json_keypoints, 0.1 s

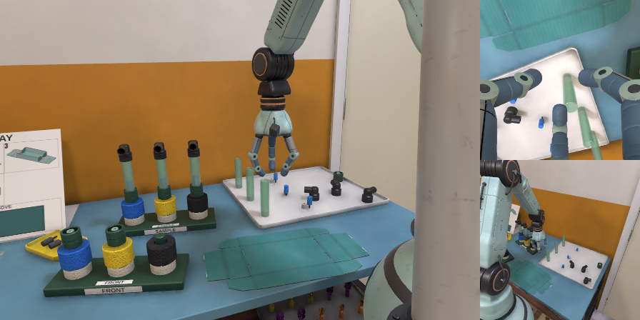R 407 7 173, 0 0 -100, 91 41 0, 44, tips 0 -30 147, 27 15 146, -26 15 147. Base. Camera -154 449 406, 82 -50 -28, -53 -85 -3
{"arm": {"points": [406.5, 6.5, 292.9, 377.4, -6.4, 172.8, 436.1, 20.0, 172.9], "thumb": [0.0, -30.2, 146.9], "index": [26.5, 15.2, 146.5], "middle": [-25.8, 14.7, 146.6]}, "base": [0.0, 0.0, 0.000]}

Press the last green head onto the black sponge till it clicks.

{"arm": {"points": [413.2, -47.0, 291.4, 384.3, -60.2, 171.3, 443.5, -34.7, 171.6], "thumb": [0.0, -30.9, 147.0], "index": [26.2, 15.7, 146.6], "middle": [-26.1, 14.8, 146.7]}, "base": [0.0, -0.1, 0.000]}
